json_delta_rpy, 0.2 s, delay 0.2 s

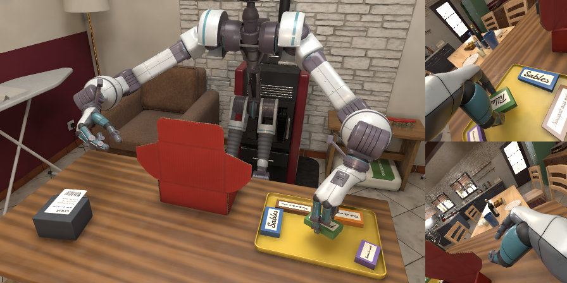R 864 -289 205, 19 89 -42, 98 -21 0, 19, tips 21 30 154, 23 86 155, 9 54 93. L 896 394 80, -1 0 -100, -88 48 1, 30, tips 22 -23 153, 22 -92 155, 9 -54 82. Base. Camera 1627 307 699, -84 -27 -48, -30 95 -1

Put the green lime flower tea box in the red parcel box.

{"right": {"grip": 0.17}, "left": {"position": {"x": -25.0, "y": -35.4, "z": 8.6}, "rotation": {"roll": 0.2, "pitch": 0.0, "yaw": 4.5}, "grip": 0.13, "middle": {"middle_x": 0.0, "middle_y": -2.0, "middle_z": -1.4}}}
